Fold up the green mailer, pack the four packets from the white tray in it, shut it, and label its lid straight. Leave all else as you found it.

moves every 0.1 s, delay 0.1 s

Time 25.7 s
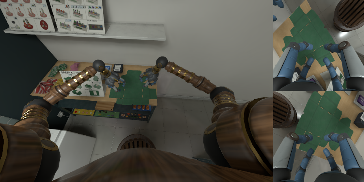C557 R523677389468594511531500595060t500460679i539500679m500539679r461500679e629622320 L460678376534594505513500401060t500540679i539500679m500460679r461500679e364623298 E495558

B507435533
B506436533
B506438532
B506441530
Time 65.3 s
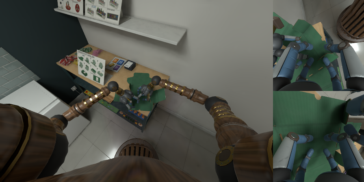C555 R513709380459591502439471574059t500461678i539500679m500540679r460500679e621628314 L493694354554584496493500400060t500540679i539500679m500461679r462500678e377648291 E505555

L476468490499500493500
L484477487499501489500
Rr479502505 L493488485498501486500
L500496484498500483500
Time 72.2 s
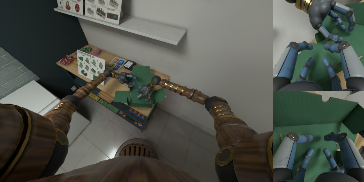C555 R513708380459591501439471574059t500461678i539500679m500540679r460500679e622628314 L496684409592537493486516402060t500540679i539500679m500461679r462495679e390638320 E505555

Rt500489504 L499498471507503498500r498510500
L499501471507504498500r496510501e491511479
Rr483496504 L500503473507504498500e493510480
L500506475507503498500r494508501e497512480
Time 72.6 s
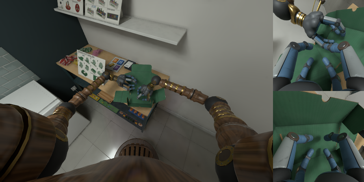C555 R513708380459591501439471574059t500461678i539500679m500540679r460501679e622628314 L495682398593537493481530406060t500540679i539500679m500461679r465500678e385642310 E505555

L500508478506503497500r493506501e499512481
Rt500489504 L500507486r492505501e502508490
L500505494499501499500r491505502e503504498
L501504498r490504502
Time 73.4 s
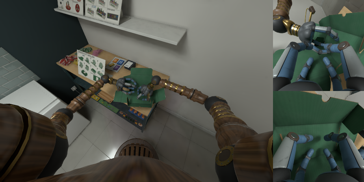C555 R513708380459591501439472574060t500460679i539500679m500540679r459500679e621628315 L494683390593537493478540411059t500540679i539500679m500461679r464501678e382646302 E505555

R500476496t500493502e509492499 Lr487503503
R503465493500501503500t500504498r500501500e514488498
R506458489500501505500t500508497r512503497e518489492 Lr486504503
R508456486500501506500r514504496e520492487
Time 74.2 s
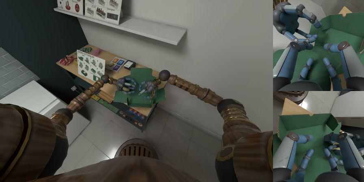C555 R516682372450586503447466578060t500460679i539500679m500540679r459500679e634622307 L494683389593537493478540411060t500540679i539500679m500460679r461500679e382646301 E505555

R509492482490512508500 Lr486504502
R508494482489512507500
R508494481489512507500 Lm501500500
R508495481490513507500e509512472
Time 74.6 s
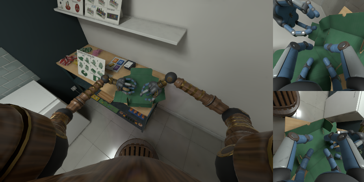C555 R520677363440580500468475591060t500460679i539500679m500540679r460500679e639628295 L494683389593537493478540411060t500540679i539500679m500460679r461500679e382646301 E505555

R509494481490513507500 Lr486505502
R509494482489512507500
R508495482490512508500
R507496483491512508500 Lr486505502
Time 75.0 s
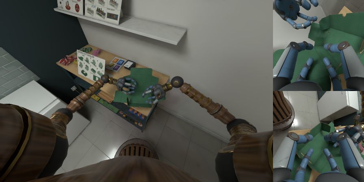C555 R523674356431573501489488599060t500460679i539500679m500540679r460500679e643633281 L494683389593537493478540411060t500540679i539500679m501460679r461500679e381646302 E505555

R507496486492510509500 Lr485505502
R505498488493507511500
R503500493495504513500
R501502497498502515500
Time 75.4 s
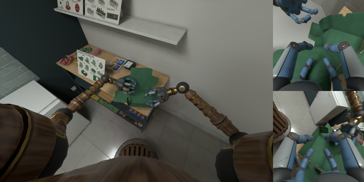C555 R526672350421562504504498600060t500460679i539500679m500540679r460500679e643640266 L494683389593537493478540411060t500540679i539500679m501460679r461500679e381646302 E505555

R500504500500501516500
R499507500500500516500 Lm499500500r485505503
R499513498501500512500
R499520496501500507500
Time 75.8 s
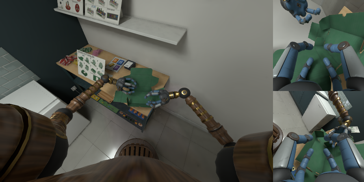C555 R525674350409542505506500600060t500460679i539500679m500540679r460500679e636650254 L494683389593537493478540411060t500540679i539500679m500460679r460500679e381646302 E505555

R499523497500500503500
R499521502e495503502 Lr486506502
R500512511
R500503518 Lr487506502
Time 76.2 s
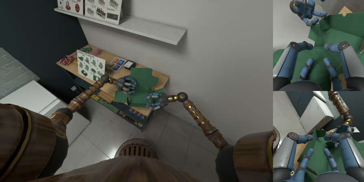C555 R525683350407537505506500600060t500460679i539500679m500540679r460500679e631655250 L494683390593537493477540411060t500540679i539500679m500460679r460500679e382646302 E505555

R500499523
R498499525r495504501
R497501526r492505502
R496503526501500501500r490505503
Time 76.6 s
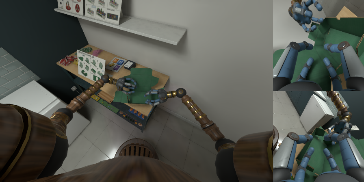C555 R525682360408539505506501600060t500460679i539500679m500540679r468497677e630654259 L494683390593537493477540411060t500540679i539500679m500460679r460500679e382646302 E505555

R496505524503499501500r488504503
R497507521504499501500r487503503 L500506498499501498500r487506502
R499505512r487502503 L498508493505503497500
L497511488511504496500
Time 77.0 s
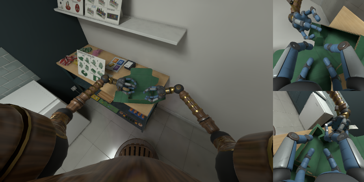C555 R524683369408539504504498600060t500460679i539500679m500540679r464501678e627653269 L494683389592537493477541412060t500540679i539500679m500460679r460500679e382646302 E505555

Rr487503503 L496512486514505495500
R500503500501500502500r487503502 L496512486515506495500r486505502
R500503501r487502502 L496512487515506495500e506513483
R500502501r486502502e500500502 L497512488514505496500
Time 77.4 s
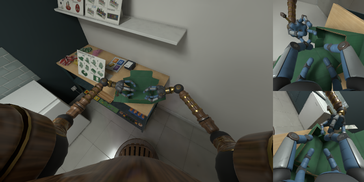C555 R524683370408538505505497600060t500460679i539500679m500540679r463501679e627654270 L492686384593535495473563427060t500540679i539500679m500460679r460500679e383651294 E505555

R500495500502499501500r486502502 L500509492508503497500
R502489499504498501500r486502502 L502507497501502498500
R507486499506497501500 L503507499t500505501r492505501
R512487499508496500500r505498499 L503507499r493506501
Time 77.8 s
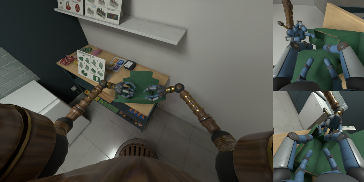C555 R524681370408538505503495600060t500460679i539500679m500540679r452502680e628652270 L492687381594535496471571436056t500536678i539500679m500460679r456500680e383653289 E505555

R518492500511495498500r510498499 Lt500506501r493506501
R524496501513493497500 Lt500507501r494506501
R527498502514492496500r506499499e510490502 Lr495506501
R527499502515492496500e511490502 Lt500508502r496505501
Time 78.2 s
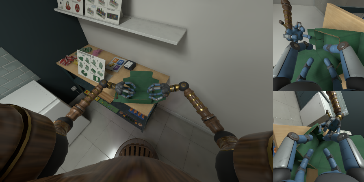C555 R533677370409540504494476597060t500460679i539500679m500540679r458500679e631651269 L492687381593535496470570435057t500536678i539500679m500460679r457500680e383653290 E505555

R527499502516492495500 Lt500508502
R527499502515493495500 Lt500509502r496505500
R527499502515493496500 Lr497505500
R528499502515492496500 Lt500509502
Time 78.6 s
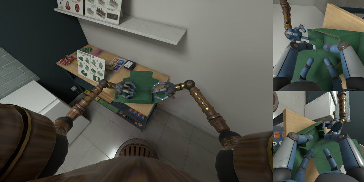C555 R546677371411546504481455587060t500460679i539500679m500540679r460500679e635647268 L492687381593535495470570435058t500537678i539500679m500460679r458501679e382653290 E505555

R530499502513493495500e511489500 Lt500510502r497504500
R533500501510495495500e513488500 Lt500510503r498504500
R538501501507496495500e512488499
R542502501505497495500e512488500 L501508497t500510503r498504501
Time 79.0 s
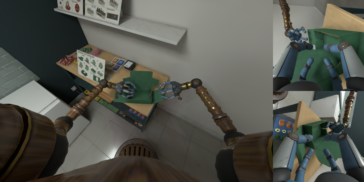C555 R560677372414551505470442575060t500460679i539500679m500540679r460500679e639644267 L492687381593535495470570435059t500539678i539500679m500460679r459501679e382653290 E505555

R545502501502499496500e513486500
R545505501500500496500e513486501 Lr499503501
R540512501500500495500 Lt500510502r499503500
R531522502500500495500
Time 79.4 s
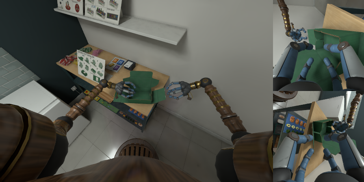C555 R580679373417556505465441573060t500460679i539500679m500540679r460500679e644638266 L492687381593536494470569435059t500539679i539500679m500460679r459501680e382652291 E505555

R520534502499500496500 Lr500503500
R510542502499500497500e493504509
R500542501e491507509
R494536500500500498500e489509507 Lr500502500
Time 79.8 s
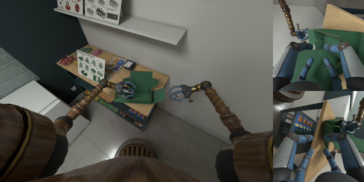C555 R588696374419559504462443573060t500460679i539500679m500540679r460500679e643639268 L492687381593536494469569435059t500539679i539500679m500460679r460501679e382653291 E505555

R493521499e493506504 Lt500511502
hold
hold
R500499500
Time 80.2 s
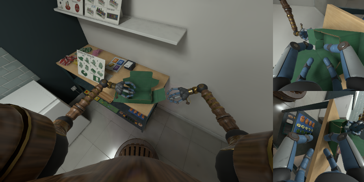C555 R586703374420560504461444573060t500460679i539500679m500540679r460500679e641641269 L492687381593536494469569434059t500539679i539500679m500460679r460501679e382652291 E505555

R499500500
R492501502500500501500 Lt500512502r499501500
R485501505501500502500
R480498506501500502500
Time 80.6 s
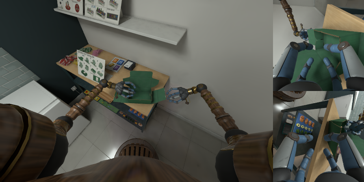C555 R585703375420560504462444573060t500460679i539500679m500540679r460500679e640642269 L492687381593536494469569434059t500539679i539500679m500460679r460501679e382652291 E505555

R477494504500501502500
R473489502 Lr500502500
R469486502e498501503
R465487501e497501505
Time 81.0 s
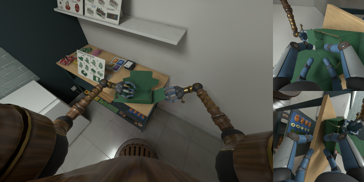C555 R574700377418558505464442573060t500460679i539500679m500540679r460500679e637644270 L492687381593536494469569434060t500539679i539500679m500460679r460500679e382652291 E505555

R464491501e494503506
R465493502e492505507 Lt500512502
R466494502e492505508
R467495501e492504508
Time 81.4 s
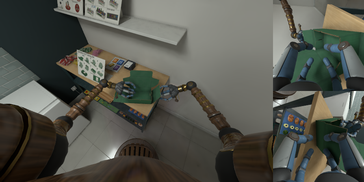C555 R559697378418558505464442573060t500460679i539500679m500540679r460500679e635645272 L492687381593536494469569434060t500540679i539500679m500460679r461500679e382652291 E505555

R470495501e493503508 Lr499502500
R472496500
R474496501500500498500i501500501
R478499501500500495500 Lr498502500
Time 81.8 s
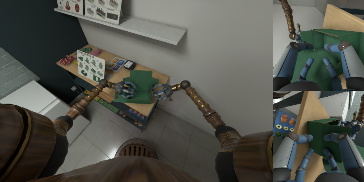C555 R547695379418558505464442573060t500460679i539500678m500539679r460500679e632647275 L492687381593536494469569434060t500540679i539500679m500460679r461500679e382652291 E505555

R480503500500500493500i504501502
R485508499500500496500i507502503m502502501
R489513499500500500500i509503504 L501508498
R492517499500500502500i511503505 Lt500510502
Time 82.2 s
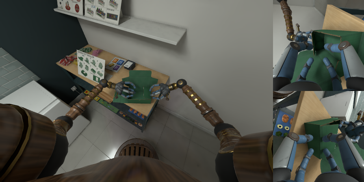C555 R541696380422563504460445573060t500460679i535500676m500539679r460500679e632646279 L492687381593536494469569434061t500541679i539500679m500460679r461500678e382652291 E505555

R496517499501500502500
R498512499i503498501m497498500e497503500
Ri500497500m495496500 Lt500509503r497502501
Ri498496500m494495500
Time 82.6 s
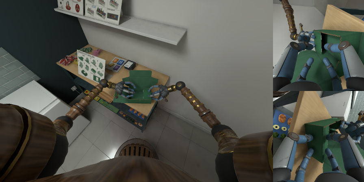C555 R539700380420559505462443573064t500460679i545503681m505544679r460500679e629649278 L492687381593536494469569434061t500541679i539500679m500460679r460500678e382652291 E505555

Ri497495499m493494499 Lr498503501
Ri496495499m492494499
R500504499499500499500i495495499m492493499 Lt500508501
R500504499i495495498m491493498 Lt500507501
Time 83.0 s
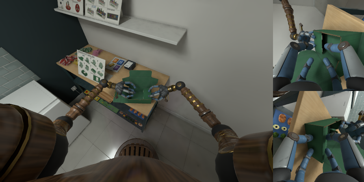C555 R539700380420560505462443573063t500460679i544502680m504542679r460500679e629648278 L492687381593536494470569434062t500541680i539500679m500460679r460499679e382652291 E505555

Ri494495498m491493498 L501504498t500495500i495500500m500505500r505501500
Ri494495498m490493498 L502495498t500488500i489500500m500511500r511501500
Ri494495498m490493498 L503487499502500498500t500486499i488500500m500512500r513501500
Ri494495498m490493498 L503483498501499503500t500496499i495500500m500505500r505500500
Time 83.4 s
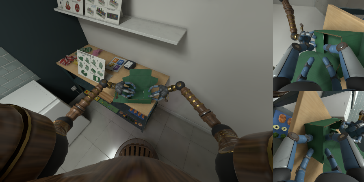C555 R539700379420560505462443573061t500460679i542500680m502541679r460500679e629648278 L493685380594535494470570435047t500533680i533500679m500467679r467500679e383653290 E505555

Ri494496498m490493498 L505486497500499508500t500489495i485500493m500515493r515500493
Ri494496498 L508491495499499513500t500498500i498500500m500502500r503500500e484477520
Ri494496498 L510495495499499517500t500498500i496500499m500503499r504500499e483471528
Ri494496498 L513497496499499517500t500491495i486500493m500514493r515500493e489471532
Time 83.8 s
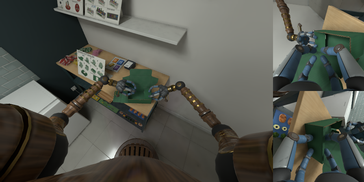C555 R539700379420560505461443573060t500460679i541499679m500540679r460500679e630648278 L495681379587549495461563433029t500525678i523500677m500476677r477500677e377647294 E505555

Ri494497498m491494498 L519499497499499516500t500499501i501500501m500500501r499500501
L526502499500499514500t500495498i494500497m500506497r507500497
Ri494497498 L535507500500500511500t500506504i509500505m500491505r491500505
Ri495498498 L543510502500500509500t500504502m500494503e528491538
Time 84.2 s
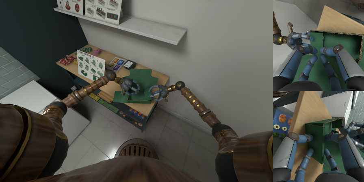C555 R539700379420560505461443573059t500460679i540499679m499539679r460500679e630648278 L504682379573568496448552432019t500520676i518500675m500482675r483500675e376636308 E505555

L544514503501499507500m500494504e531495533
L536519502501499505500e529500523
Ri495499498m493495498 L525523500e523505512
L513525499
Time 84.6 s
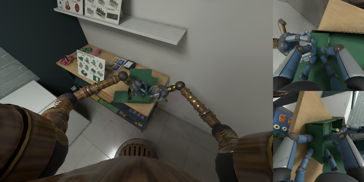C555 R539700379420560505462443573059t500460679i539499679m499539679r460500679e629648277 L521690380567574495443547432030t500525679i525500678m500475679r476500679e388633322 E505555

Rr500501500 L505526499501500500500
L502524499501500501500
R501503499i496499499m494495499 L503522499
R502502499499500501500 L504520499501500503500
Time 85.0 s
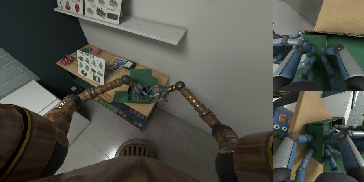C555 R539701379420560505461443573059t500460679i539499678m499539678r460500679e629648277 L524700380566575496443546433030t500525679i525500678m500476679r476500679e393637322 E505555

R502499499500500505500i497500499m495496499 L504518498501500504500
R504495499500500512500 L505514498500499505500
R505493499501501517500i500501500m498498499 L505510499500499505500m500498501e510495511
R505492499501501519500t500501499 L504507499501500505500i501500501
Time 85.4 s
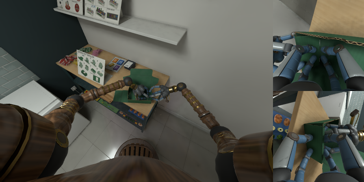C555 R540699379414551505468439573059t500459679i537499678m495538679r457497680e627650275 L526708380562579496441543432029t500525679i524500678m500477678r476500679e397639323 E505555

R503494498501500516500i501501500m500498499r505504499 L503505498
R500497498i503501501m502500500r505504499 L502503498500500502500
Rm504503501 Li503500502m501497502
Rm504503501r506504499 L501501498t500501501
